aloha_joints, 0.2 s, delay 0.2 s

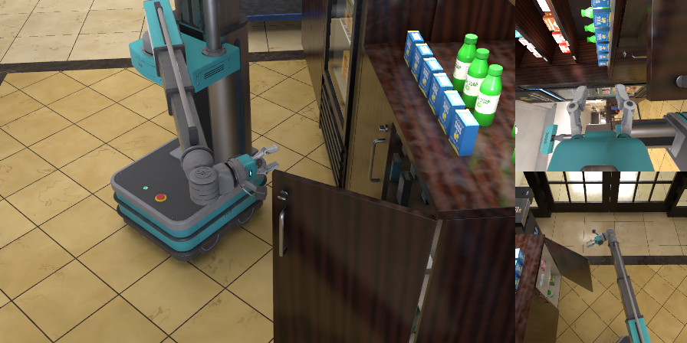R joints -56 231 257 89 -110 0, 409 846 985, -97 25 -1, 1 0 -100, 40. Torso joints 488. Camera 1254 1573 1820, -58 -53 -62, -67 74 -2
[-0.969, 0.231, 0.257, 1.556, -1.924, -0.005, 0.57, 0.488]

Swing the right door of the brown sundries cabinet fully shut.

[-0.969, 0.230, 0.257, 1.573, -1.923, 0.002, 0.57, 0.440]
